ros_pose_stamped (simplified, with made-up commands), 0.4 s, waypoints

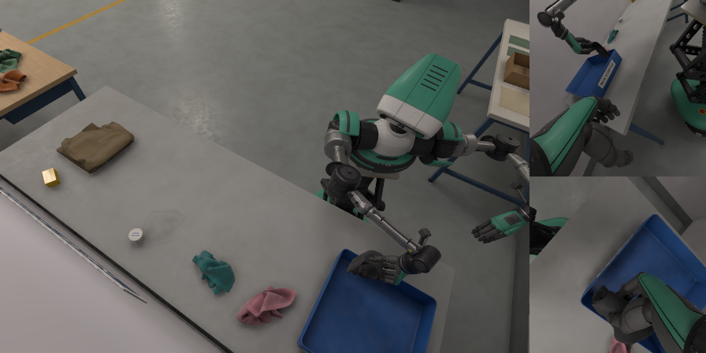R 543 -89 216, -31 -68 -67, 26 61 -74, 11, tips 15 29 126, 21 55 126, 3 53 126, -13 48 122, -28 49 110. L 349 391 183, 1 0 -100, -39 92 0, 67, tips 15 -5 124, 21 -88 125, 4 -88 125, -13 -88 121, -27 -89 109. Base. Camera 877 -496 1161, -57 -1 -82, -9 99 5
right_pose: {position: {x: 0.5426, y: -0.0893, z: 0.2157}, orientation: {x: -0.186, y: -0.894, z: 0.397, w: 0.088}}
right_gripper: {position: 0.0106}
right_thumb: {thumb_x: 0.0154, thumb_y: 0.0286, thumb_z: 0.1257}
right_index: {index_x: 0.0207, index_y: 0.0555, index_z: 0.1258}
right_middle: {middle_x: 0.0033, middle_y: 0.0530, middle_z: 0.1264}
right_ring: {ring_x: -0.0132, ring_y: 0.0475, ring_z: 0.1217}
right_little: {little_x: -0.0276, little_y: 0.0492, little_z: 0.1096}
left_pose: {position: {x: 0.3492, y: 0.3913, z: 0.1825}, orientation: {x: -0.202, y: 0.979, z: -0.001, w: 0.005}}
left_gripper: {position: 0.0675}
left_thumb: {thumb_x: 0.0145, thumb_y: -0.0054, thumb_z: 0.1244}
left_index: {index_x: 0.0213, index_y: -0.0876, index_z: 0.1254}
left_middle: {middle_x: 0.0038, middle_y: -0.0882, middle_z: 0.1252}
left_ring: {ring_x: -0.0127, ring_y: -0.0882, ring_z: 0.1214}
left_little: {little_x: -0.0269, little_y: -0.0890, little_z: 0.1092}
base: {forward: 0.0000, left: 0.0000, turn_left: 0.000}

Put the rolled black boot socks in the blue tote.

right_pose: {position: {x: 0.5572, y: -0.0714, z: 0.1218}, orientation: {x: -0.186, y: -0.894, z: 0.398, w: 0.086}}
right_gripper: {position: 0.0000}
right_thumb: {thumb_x: 0.0161, thumb_y: 0.0443, thumb_z: 0.1218}
right_index: {index_x: 0.0203, index_y: 0.0483, index_z: 0.1233}
right_middle: {middle_x: 0.0038, middle_y: 0.0479, middle_z: 0.1242}
right_ring: {ring_x: -0.0129, ring_y: 0.0465, ring_z: 0.1213}
right_little: {little_x: -0.0275, little_y: 0.0496, little_z: 0.1096}
left_pose: {position: {x: 0.3492, y: 0.3912, z: 0.1825}, orientation: {x: -0.202, y: 0.979, z: -0.001, w: 0.005}}
left_thumb: {thumb_x: 0.0146, thumb_y: -0.0051, thumb_z: 0.1243}
left_index: {index_x: 0.0213, index_y: -0.0872, index_z: 0.1254}
left_middle: {middle_x: 0.0039, middle_y: -0.0880, middle_z: 0.1252}
left_ring: {ring_x: -0.0127, ring_y: -0.0879, ring_z: 0.1214}
left_little: {little_x: -0.0272, little_y: -0.0907, little_z: 0.1091}
base: {forward: 0.0001, left: 0.0000, turn_left: 0.000}
